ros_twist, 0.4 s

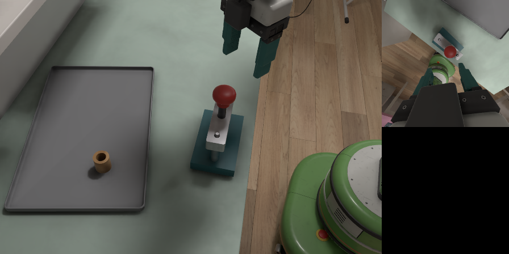R 430 366 248, 0 0 -100, 86 -51 0, 64. Base. Camera 351 860 647, 21 -61 -76, -93 -35 2

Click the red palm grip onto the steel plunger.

twist: {linear: {x: -0.004, y: 0.000, z: 0.010}, angular: {x: 0.00, y: 0.00, z: 0.00}}
gripper: {position: 0.064}
cmd_vel: {linear: {x: 0.000, y: 0.000}, angular: {z: 0.000}}
